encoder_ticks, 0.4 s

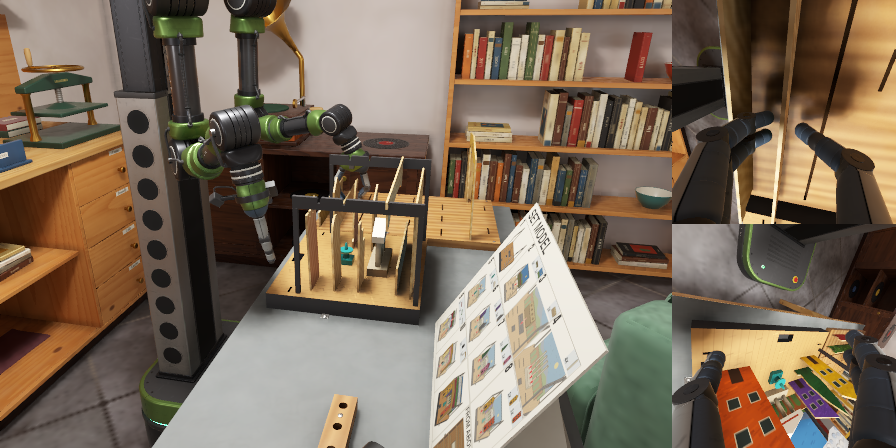R joints 47 -7 125 7 -106 -151, 315 -379 126, -1 56 -83, -35 77 53, 126, tips 0 -75 145, 12 74 146, -12 74 146. L joints -23 -11 115 -13 -74 -157, 404 99 37, -13 0 -99, 99 0 -13, 24, tips 0 21 145, 12 -19 146, -12 -20 147. Torso joints 658. Base. Camera 660 -1306 529, -19 91 -38, 98 21 0
2587,1966,3474,2129,837,327,126,0,-75,145,12,74,146,-12,74,146,1783,1924,3354,1904,1205,265,24,0,21,145,12,-19,146,-12,-20,147,658,0,0,2048

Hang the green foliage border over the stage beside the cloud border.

2587,1966,3474,2129,837,327,126,0,-75,145,12,74,146,-12,74,147,1782,1924,3352,1904,1209,267,24,0,21,145,12,-20,146,-12,-20,147,658,0,0,2048
